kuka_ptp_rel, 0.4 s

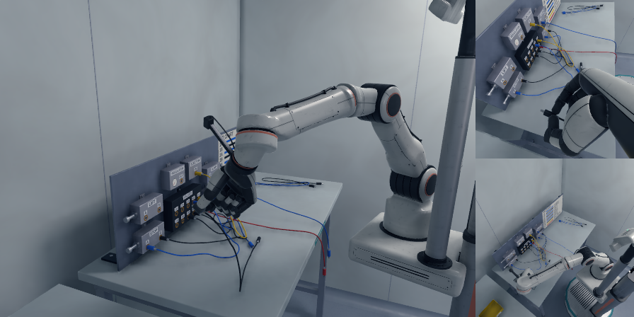R joints -75 36 65 -67 101 140, 401 627 1093, 47 44 -77, 29 -90 -33, 0, tips 25 52 155, 26 77 157, 10 64 89, -15 61 80, -32 59 72. Torso joints 517. Base. Camera -225 1230 1471, 62 -74 -26, -77 -64 1

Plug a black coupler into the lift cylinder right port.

PTP_REL {A1 9.28, A2 2.07, A3 0.99, A4 3.85, A5 -7.54, A6 -4.16}
